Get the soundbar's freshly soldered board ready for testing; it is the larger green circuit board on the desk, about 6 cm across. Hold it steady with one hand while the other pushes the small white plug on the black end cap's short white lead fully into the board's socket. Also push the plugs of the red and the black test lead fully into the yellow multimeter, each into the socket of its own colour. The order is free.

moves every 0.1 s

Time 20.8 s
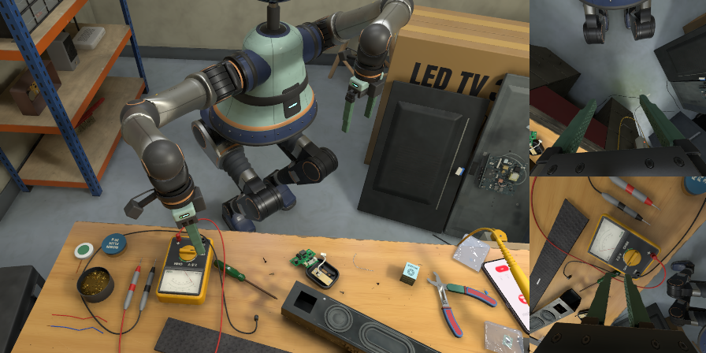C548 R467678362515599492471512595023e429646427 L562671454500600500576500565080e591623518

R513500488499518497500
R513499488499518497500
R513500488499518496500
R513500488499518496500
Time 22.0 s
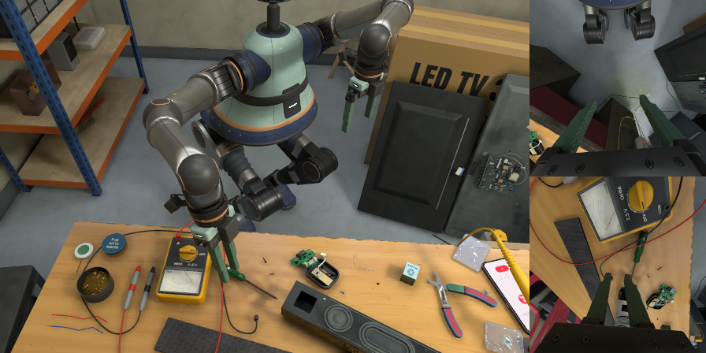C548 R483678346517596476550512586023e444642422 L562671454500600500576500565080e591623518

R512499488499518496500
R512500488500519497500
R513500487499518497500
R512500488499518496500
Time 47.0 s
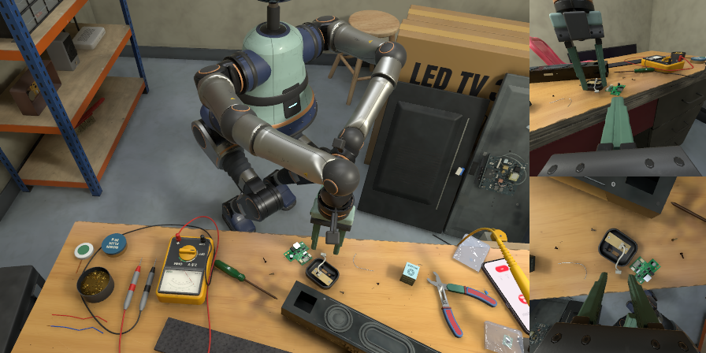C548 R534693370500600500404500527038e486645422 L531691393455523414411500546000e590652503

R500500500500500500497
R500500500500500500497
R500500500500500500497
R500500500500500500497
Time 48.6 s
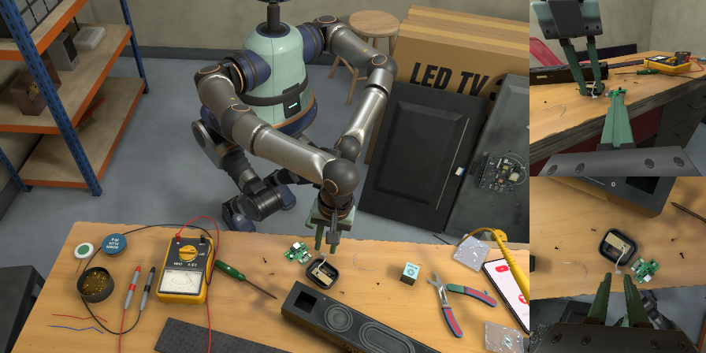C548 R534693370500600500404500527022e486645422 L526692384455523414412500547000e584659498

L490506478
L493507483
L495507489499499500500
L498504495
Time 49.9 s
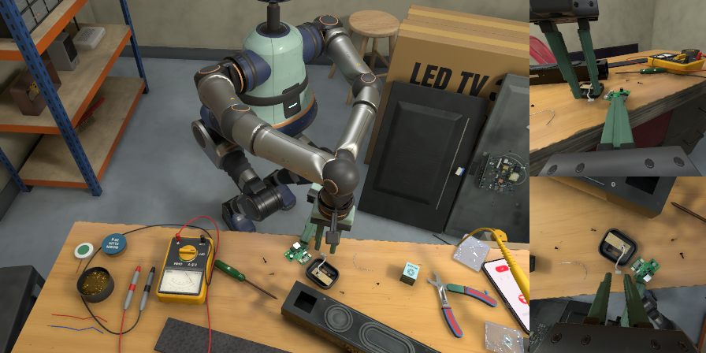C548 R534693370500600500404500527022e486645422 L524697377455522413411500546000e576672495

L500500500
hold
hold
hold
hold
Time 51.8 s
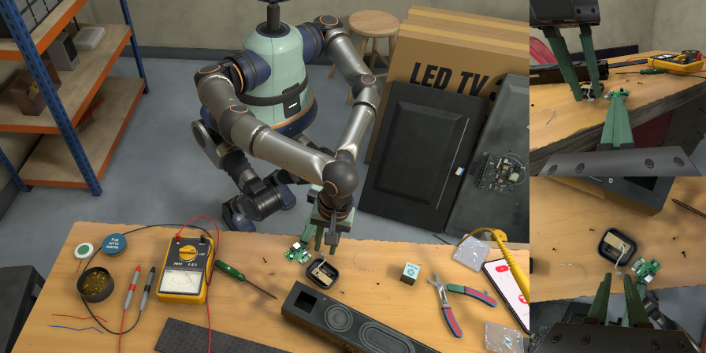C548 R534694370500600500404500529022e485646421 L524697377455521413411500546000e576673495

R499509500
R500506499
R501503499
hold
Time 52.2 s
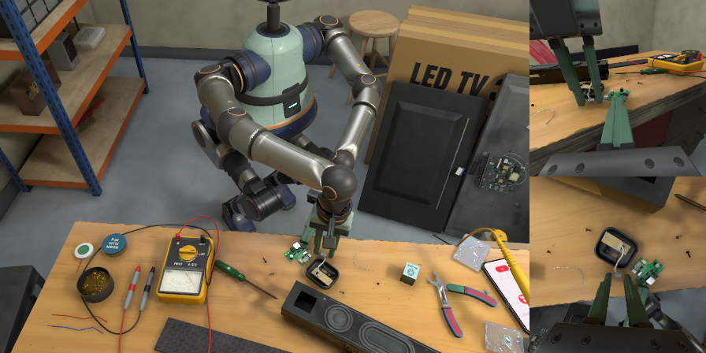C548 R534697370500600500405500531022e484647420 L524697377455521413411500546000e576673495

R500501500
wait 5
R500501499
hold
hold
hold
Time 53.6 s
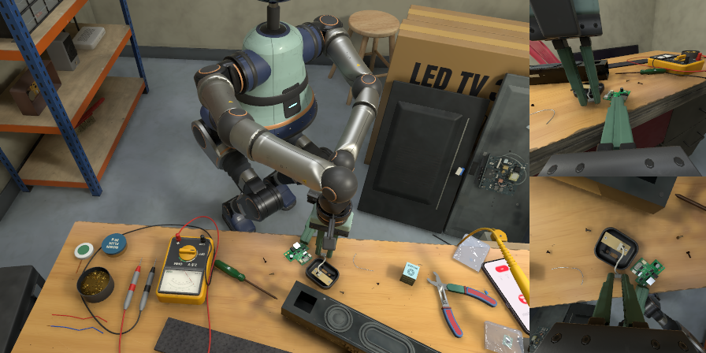C548 R534698370500600500405500531014e484648420 L524697377455521413411500546000e576673495

R500501499500500500496
hold
R500501500500500500497
hold
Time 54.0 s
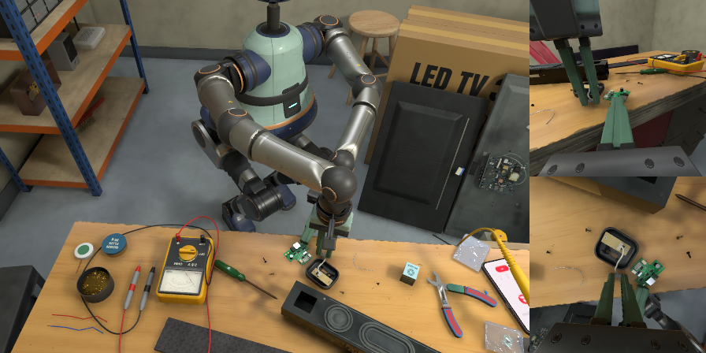C548 R534698370500600500405500531011e484648420 L524697377455521413411500546000e576673495

hold
R500500500500500500497
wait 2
R500501499
hold
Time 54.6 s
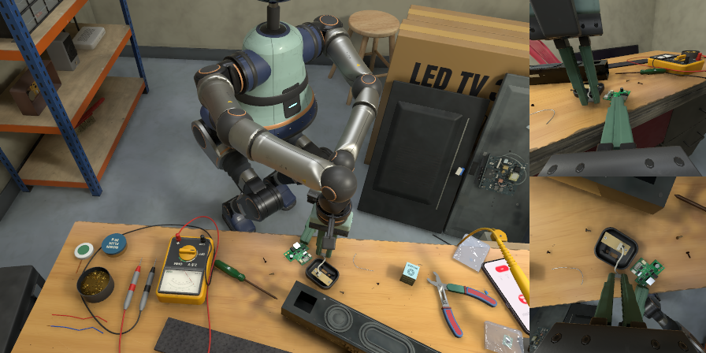C548 R534698370500600500405500531011e484647420 L524697377455521413411500546000e576673495

hold
R500498500497497500500
R500495500494493501500
R498493499491490502500
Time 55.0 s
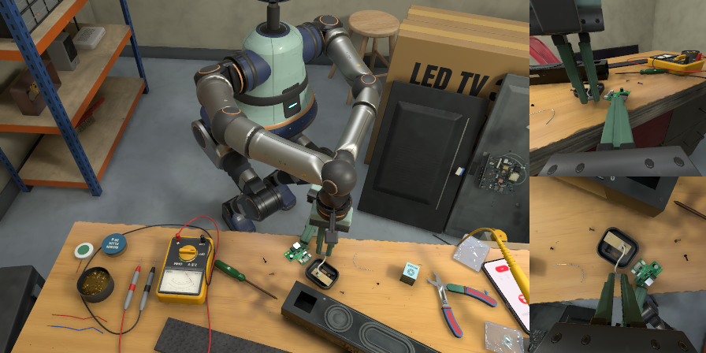C548 R534696370499600493403501524011e481646420 L524697377455521413411500546000e576673495

R498494499490487502500
R496495499489487501500
R494496499488487500500
R494497498487487499500e469493500
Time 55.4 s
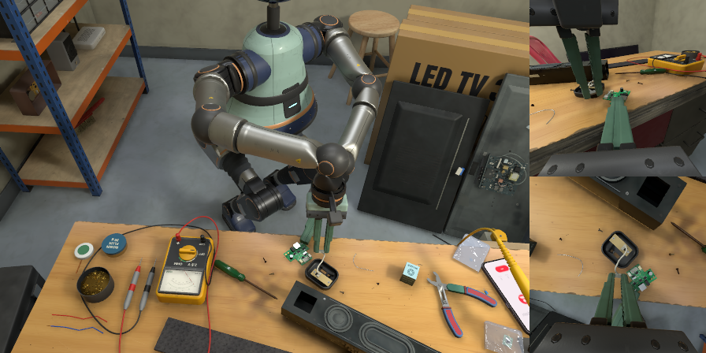C548 R531694370501597475400502504011e471643419 L524697377455521413411500546000e576673495

R494498498488487499500
R494498499488487500500
R494498499488487500500
R495498498488487499500
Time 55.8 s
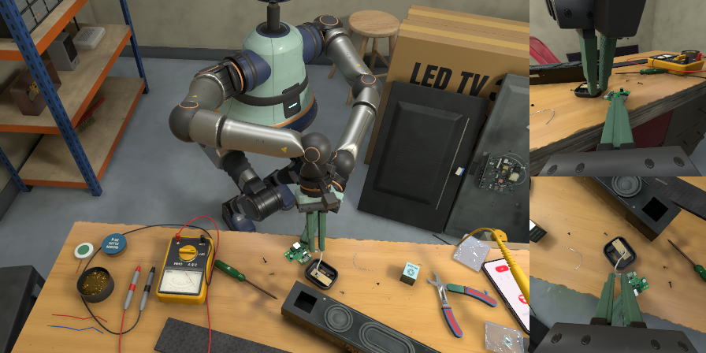C548 R529692369507591460401501486011e459642419 L524697377455521413411500546000e576673495

R495500498488488498500
R495501497488489496500
R495501497488489494500
R496502497487489494500
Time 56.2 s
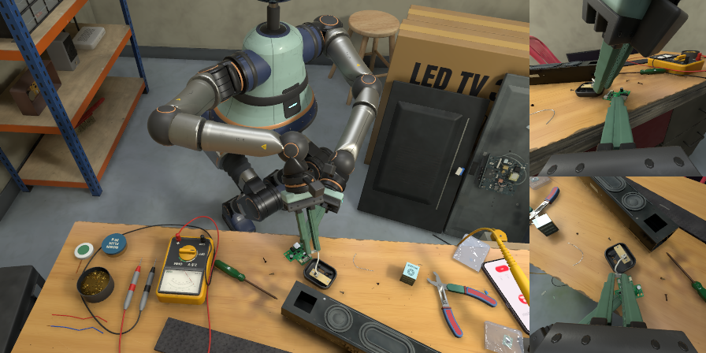C548 R527692368520581445405502468011e446645420 L524697377455521413411500546000e576673495

R496502497487489494500
R496502497487489494500
R496501497488489493500
R496501497488489493500
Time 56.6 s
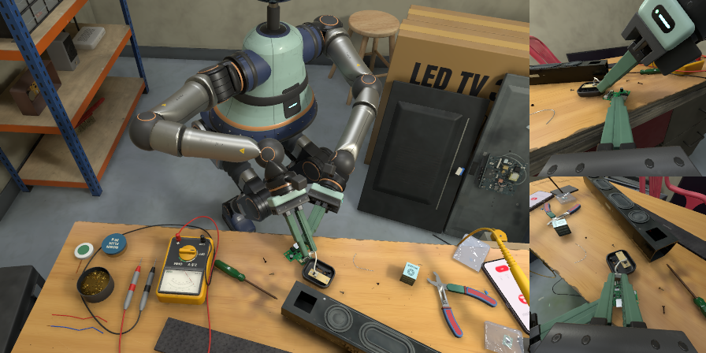C548 R525693367540564435413503450011e433652423 L524697377455521413411500546000e576673495

R496502498488489494500
R497502499490491495500
R498500499493494496500
R499500499496497498500
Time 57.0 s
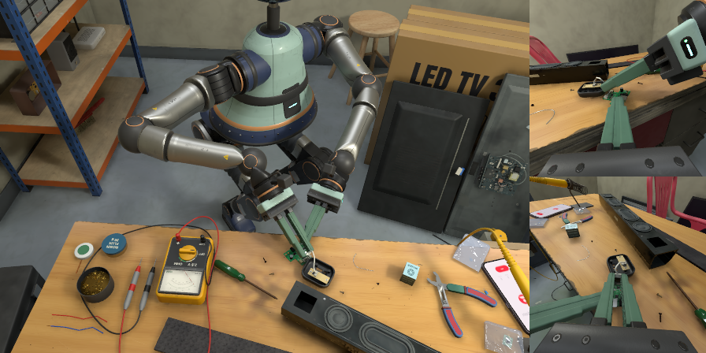C548 R524693366551552432420501440011e425658427 L524697377455521413411500546000e576673495

hold
hold
R500501499500500500519
hold
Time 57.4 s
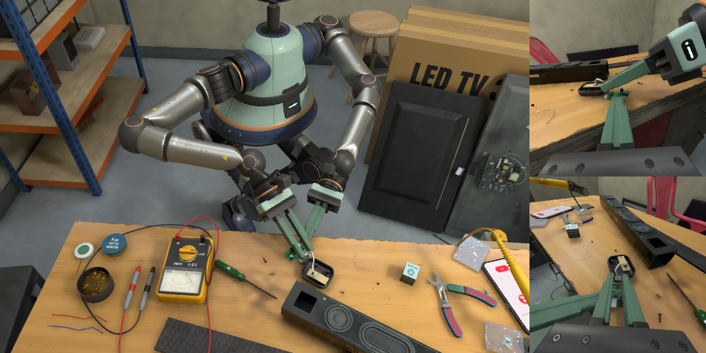C548 R524693366552551432420500440019e424659427 L524697377455521413411500546000e576673495

hold
hold
hold
hold
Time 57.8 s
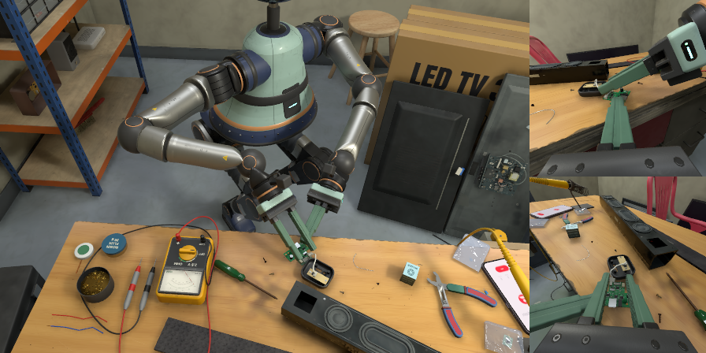C548 R524693366552551432420500440030e424659427 L524697377455521413411500546000e576673495

R500500500501500501500
R501500500503501503500
R502499499505503506500e513487494
R503499499509504510500
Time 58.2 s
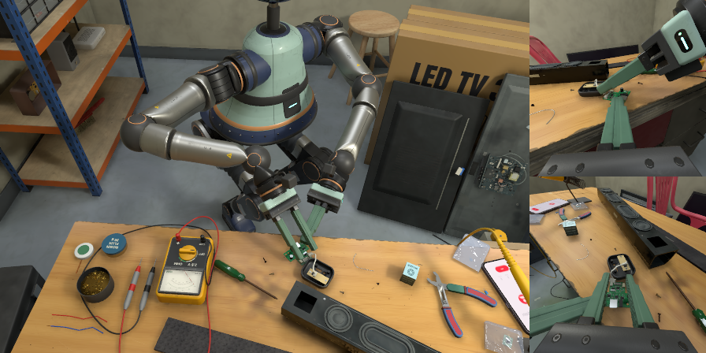C548 R524693366548557433419499441030e427656426 L524697377455521413411500546000e576673495

R503499500511505512500
R502499500512506512500
R501499500512506512500
R502500500512505513500
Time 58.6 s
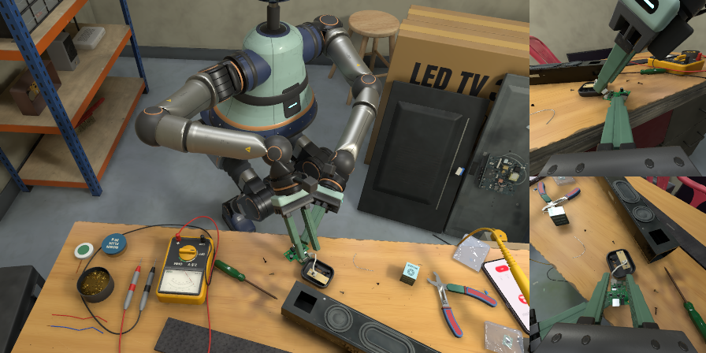C548 R525692366531575441415494448030e438648422 L524697377455521413411500546000e576673495

R502501499511505513500
R502501499511505512500
R501501499512506512500
R501501499511506513500
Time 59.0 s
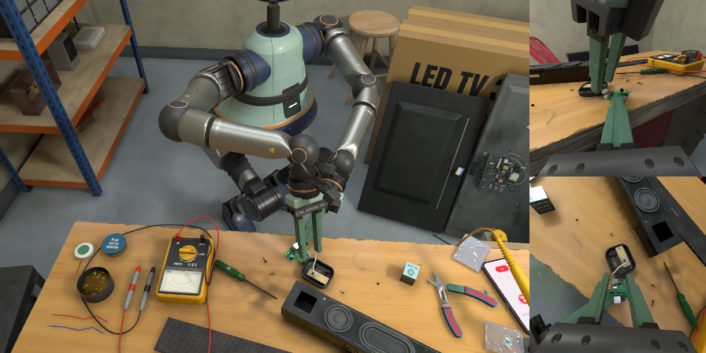C548 R526692366508590456413486454030e453642420 L524697377455521413411500546000e576673495

R501501499511505512500
R500502499509504509500e530494501
R500501499506503507500
R501500500503502504500
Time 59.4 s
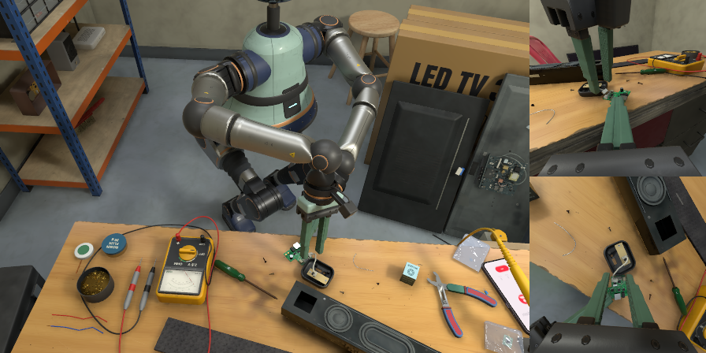C548 R526692366494594468413480456030e466640420 L524697377455521413411500546000e576673495

hold
hold
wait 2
R500501499500501500496
R500501499499503501500
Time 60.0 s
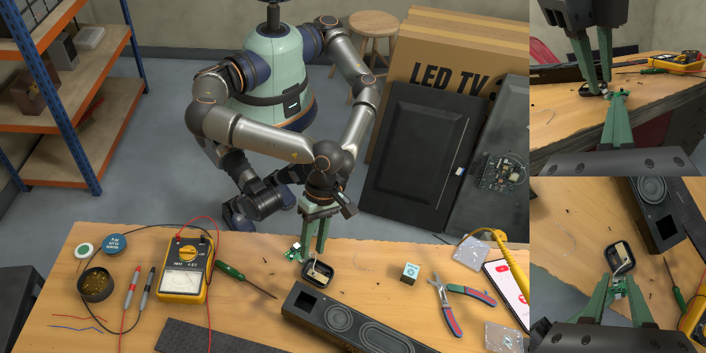C548 R526692366494594468412479457026e468640420 L524697377455521413411500546000e576673495

R501502499499505502496
R502503500499507503500
R501504500499507503500
R501504499499506502500
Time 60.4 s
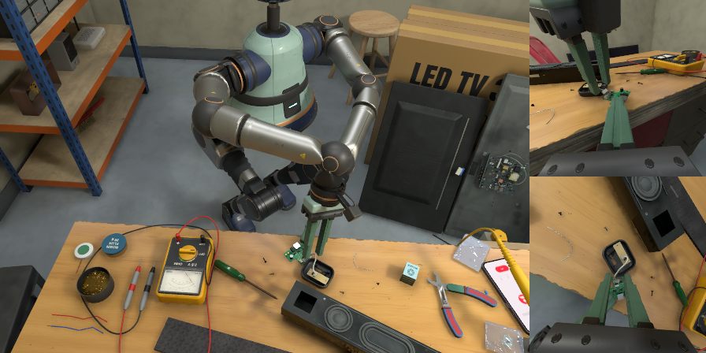C548 R527693366488594467410476465022e472640420 L524697377455521413411500546000e576673495

R500504498499505501500
R499504498499503501500
hold
hold
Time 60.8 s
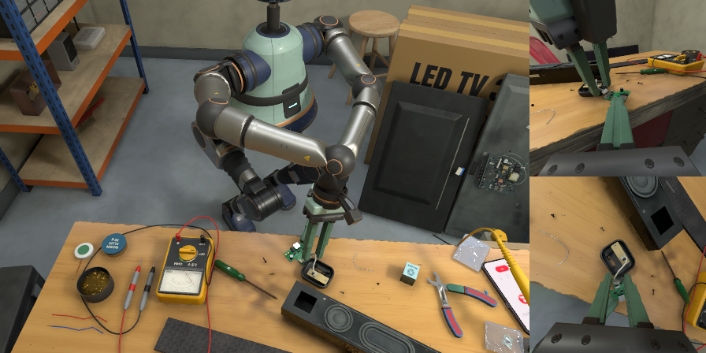C548 R526694366484593467408474470022e473640420 L524697377455521413411500546000e576673495

hold
R500501500500500500494
hold
R500500499500500500494
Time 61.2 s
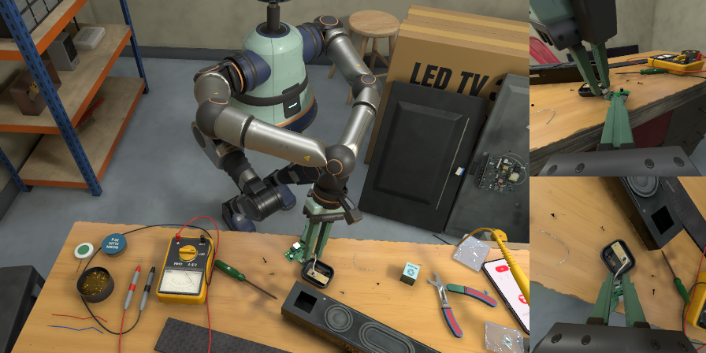C548 R526695366484593466408474470014e473640420 L524697377455521413411500546000e576673495

R500500499500500500494
R501500500500500500495
hold
R500501500501500500496
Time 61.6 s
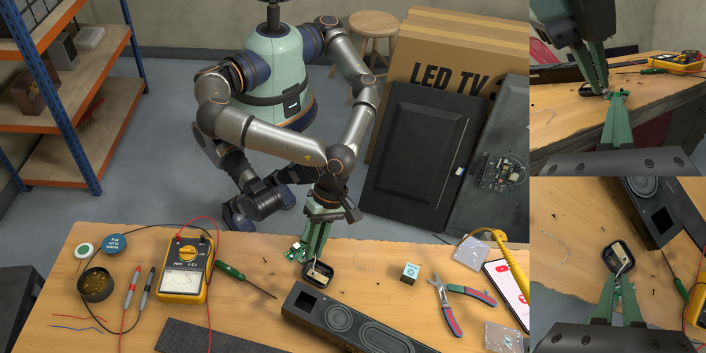C548 R527694366484593466408474470011e474640421 L524697377455521413411500546000e576673495

hold
R500501499
hold
hold
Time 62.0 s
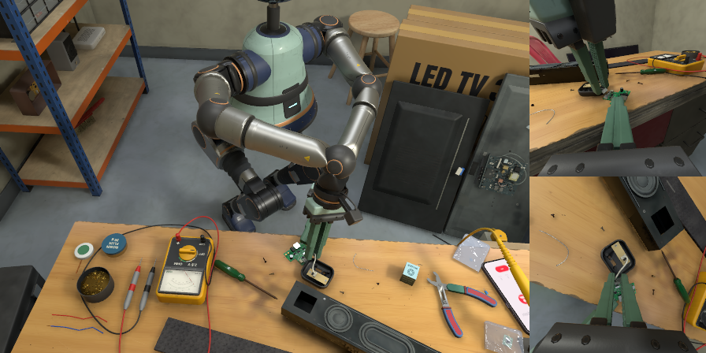C548 R526694366484593467408474470011e474640420 L524697377455521413411500546000e576673495

hold
R499501499497498497500
R499501499494496494500
R498502498491494492500
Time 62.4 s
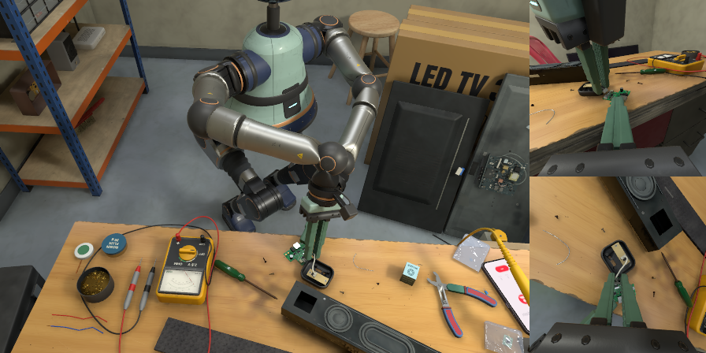C548 R526694366489592462408476469011e469640420 L524697377455521413411500546000e576673495

R499502498490493490500
R498502498490492489500
R499502498489492489500e463505502
R499502499489492489500
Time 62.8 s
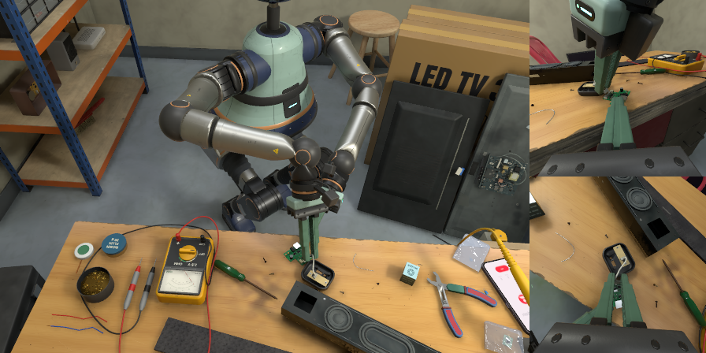C548 R526695365511583445409486460011e453642420 L524697377455521413411500546000e576673495

R499501499490492489500
R499501499490492489500
R499501499489493489500
R499501500489493489500
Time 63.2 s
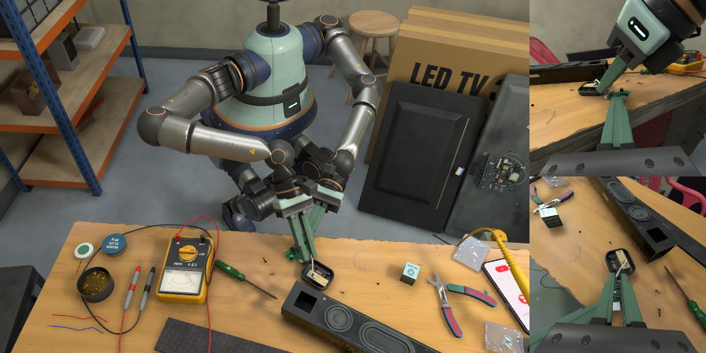C548 R525694365529571436412493453011e439647422 L524697377455521413411500546000e576673495

R500501500490492489500
R500500500489492489500
R499499500489492489500
R499500500492494491500
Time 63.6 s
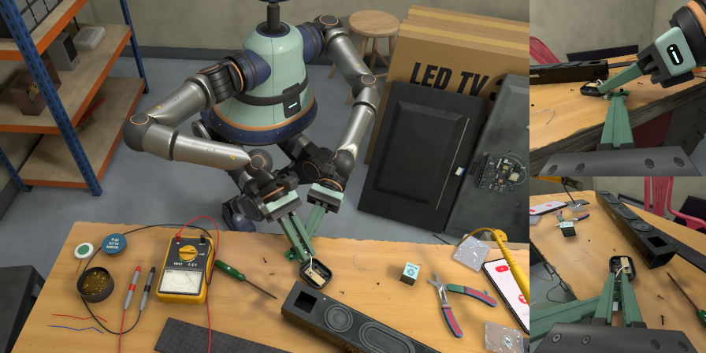C548 R525694365549552430418499442011e428655426 L524697377455521413411500546000e576673495

R499500500494496494500
R500500501497498497500
hold
hold
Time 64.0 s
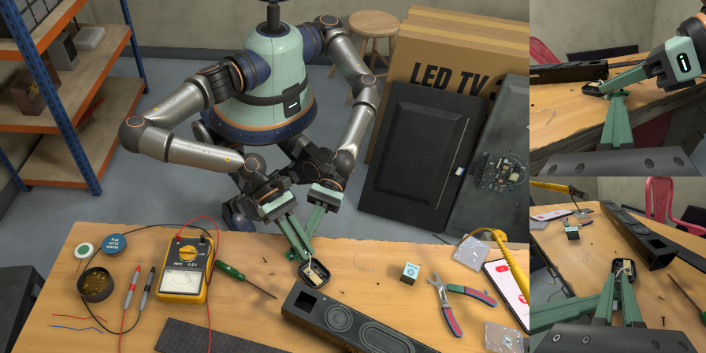C548 R525694365553547429420500440011e425658427 L524697377455521413411500546000e576673495

R500501499500500500500
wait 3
R499500500
R498501501500499500500
hold
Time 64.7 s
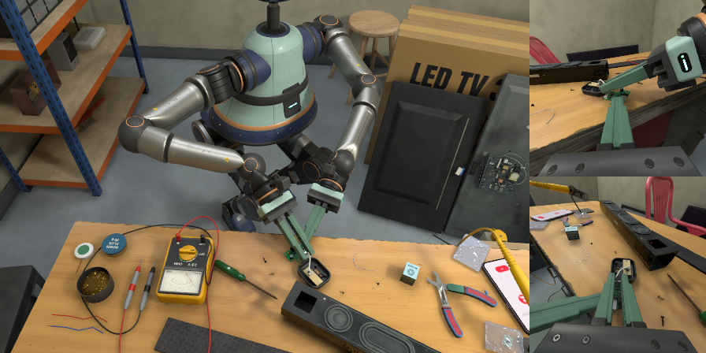C548 R524694366553547429420500440011e424658428 L524697377455521413411500546000e576673495

R500503500
R500503499
R500503499
R500503500
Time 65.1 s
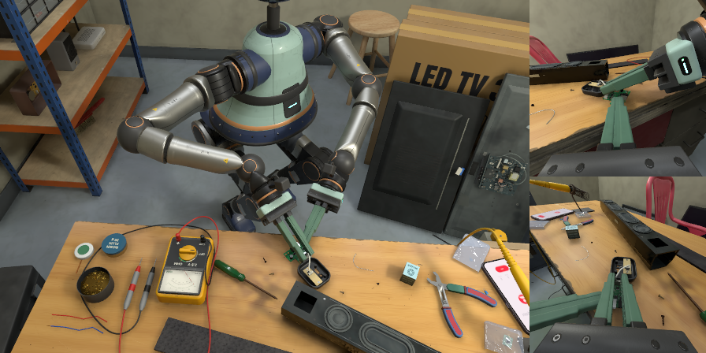C548 R524695366553547430420500439011e424659428 L524697377455521413411500546000e576673495

R500504500
R500501500 L500501499500500500500
hold
hold
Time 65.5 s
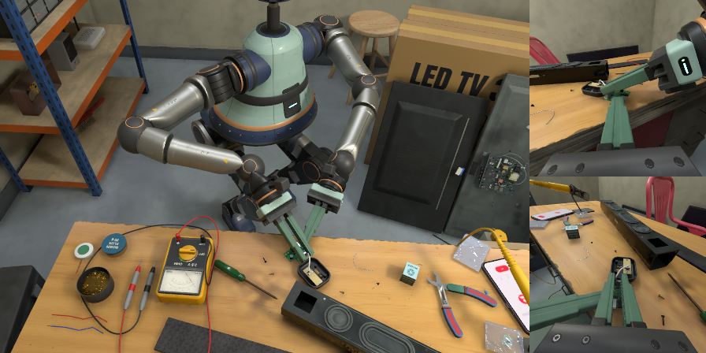C548 R524695366554547430420500439011e424659428 L524697377455521413411500546000e576674495

hold
L500501500
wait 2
L500502500
L500503500
L500505500
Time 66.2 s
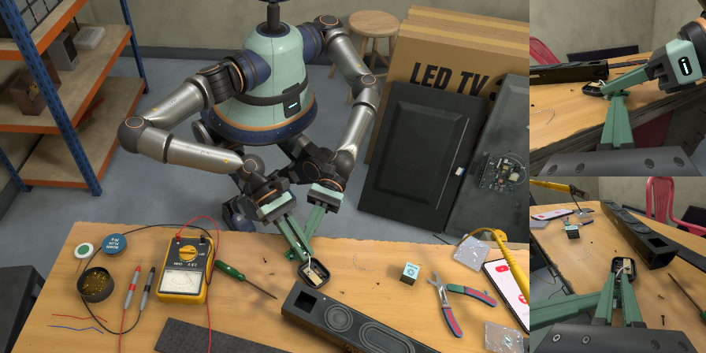C548 R524695366554547430420500439011e424659428 L524697377455521413411500546000e576674495

hold
L500506500
hold
hold
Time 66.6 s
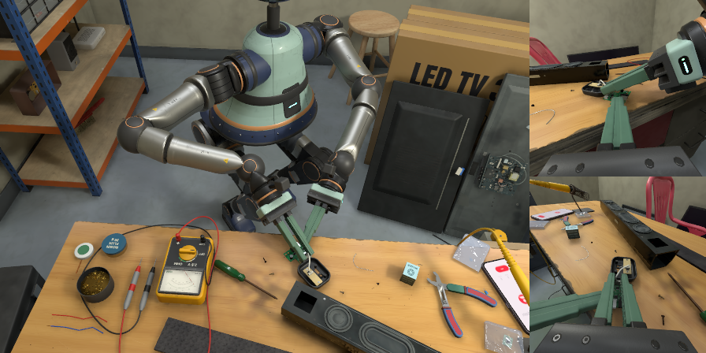C548 R524695366553547430420500439011e424659428 L524697377455520413411500546000e576675495

R500502499
R501502499
hold
R500502498
hold
hold
R499503498
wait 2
